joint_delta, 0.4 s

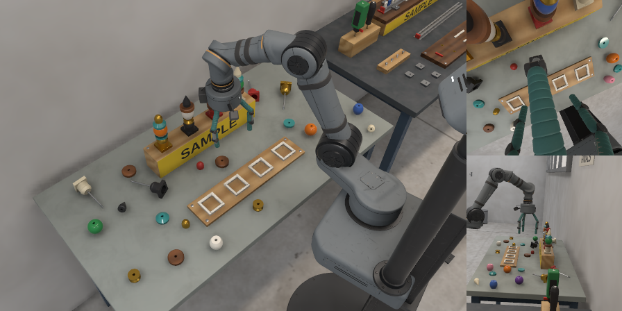R joints 18 -29 20 98 -26 75 -15, 553 -11 1022, -2 -9 -100, 12 -99 8, 121. Torso joints 760. Base. Camera -16 763 2027, 38 -53 -76, -82 -58 0

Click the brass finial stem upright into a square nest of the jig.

R517499527529392474426448 B500500500
